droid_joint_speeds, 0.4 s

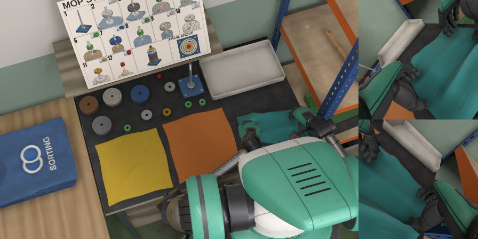R joints -9 29 -12 112 18 -56 11, 411 -215 20, 1 0 -100, 98 20 1, 53, tips 15 13 124, 21 81 126, 4 81 125, -13 82 122, -28 84 109. L joints 17 17 -60 104 -7 -73 54, 375 -34 20, 0 -1 -100, -98 17 0, 63, tips 15 -8 125, 21 -86 125, 4 -86 125, -13 -87 121, -28 -90 109. Torso joints 358. Base. Camera -261 254 1709, 41 -1 -91, -12 -99 -4

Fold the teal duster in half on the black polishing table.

[0.00, 0.00, -0.01, -0.02, 0.00, 0.02, 0.00, 0.44, 0.000, 0.000, 0.000, 0.000, 0.000, 0.000, 0.000, 0.000, 0.000, 0.000, 0.000, 0.000, 0.000, 0.000, 0.000, 0.00, 0.00, 0.00, -0.02, 0.00, 0.02, 0.00, 0.34, 0.000, 0.000, 0.000, 0.000, 0.000, 0.000, 0.000, 0.000, 0.000, 0.000, 0.000, 0.000, 0.000, 0.000, 0.000, 0.000, 0.000, 0.000, 0.000]
